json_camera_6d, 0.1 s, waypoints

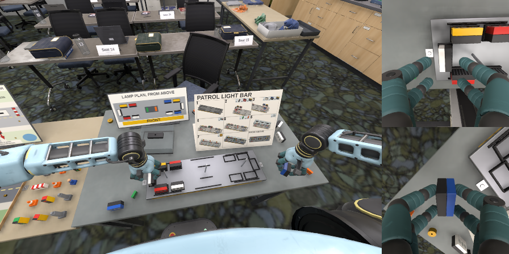R 415 176 608, 7 65 75, -84 -38 40, 20, tips 19 -17 130, 19 19 131, -19 18 130, -19 -18 130. L -175 192 580, 0 61 79, 99 -9 7, 39, tips 19 27 131, 19 -28 131, -19 -28 131, -19 27 131. Base. Camera 1534, 0 -61 -79
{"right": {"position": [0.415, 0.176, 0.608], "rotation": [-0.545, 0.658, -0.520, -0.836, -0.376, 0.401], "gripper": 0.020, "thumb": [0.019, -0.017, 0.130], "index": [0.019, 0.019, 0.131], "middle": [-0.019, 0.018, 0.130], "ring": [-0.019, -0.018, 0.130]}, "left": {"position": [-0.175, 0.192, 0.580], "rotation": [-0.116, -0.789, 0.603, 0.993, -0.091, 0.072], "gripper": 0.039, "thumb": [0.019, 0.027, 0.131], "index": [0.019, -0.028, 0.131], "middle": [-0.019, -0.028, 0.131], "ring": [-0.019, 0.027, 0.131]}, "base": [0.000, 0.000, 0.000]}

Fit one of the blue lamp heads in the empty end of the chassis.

{"right": {"position": [0.380, 0.170, 0.597], "rotation": [0.021, 0.760, -0.650, -1.000, 0.006, -0.025], "gripper": 0.005, "thumb": [0.019, -0.006, 0.126], "index": [0.019, 0.001, 0.123], "middle": [-0.019, 0.002, 0.123], "ring": [-0.019, -0.001, 0.123]}, "left": {"position": [-0.175, 0.183, 0.568], "rotation": [-0.113, -0.789, 0.604, 0.994, -0.088, 0.072], "gripper": 0.039, "thumb": [0.019, 0.027, 0.131], "index": [0.019, -0.029, 0.131], "middle": [-0.019, -0.028, 0.131], "ring": [-0.019, 0.028, 0.131]}, "base": [0.001, 0.001, -0.001]}
